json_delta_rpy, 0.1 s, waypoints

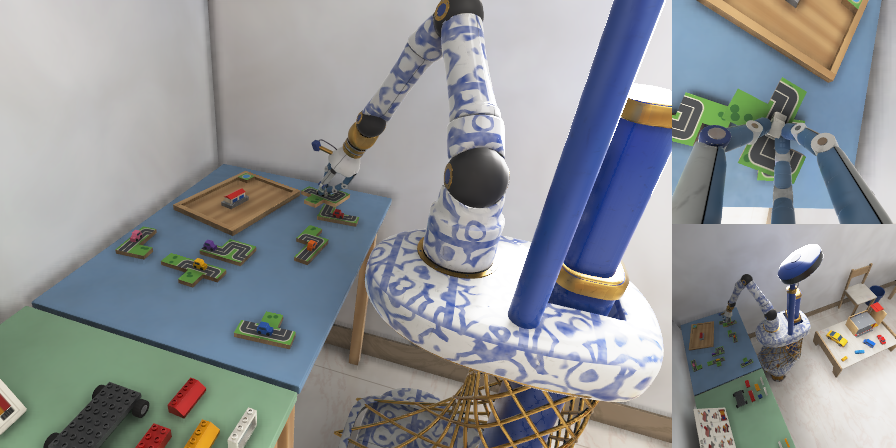R 436 -336 841, 45 -13 -88, -28 -96 0, 7, tips 0 -25 146, 5 1 147, -5 1 147. Base. Camera 106 810 1436, 21 -83 -51, -96 -29 7

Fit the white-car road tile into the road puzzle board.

{"arm": {"position": {"x": -0.9, "y": 0.5, "z": 1.2}, "rotation": {"roll": -0.3, "pitch": -0.3, "yaw": 0.6}, "grip": 0.12, "thumb": {"thumb_x": 0.0, "thumb_y": 13.2, "thumb_z": -5.4}, "index": {"index_x": -22.4, "index_y": -10.9, "index_z": -16.4}, "middle": {"middle_x": 22.9, "middle_y": -10.9, "middle_z": -16.4}}, "base": {"forward": 7.0, "left": -13.9, "turn_left": -1.2}}
